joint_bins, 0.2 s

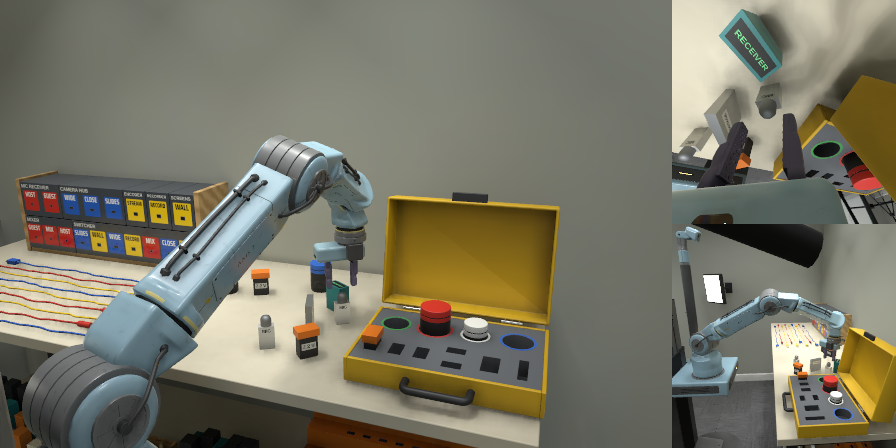R joints 17 54 24 63 -43 78 128, 711 -67 99, 0 0 -100, 60 -80 0, 43. Torso joints 490. Base. Camera -336 -465 544, 89 37 -27, 38 -93 -2

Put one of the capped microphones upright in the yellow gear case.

129 130 128 132 131 120 133 152 128 128 128 128
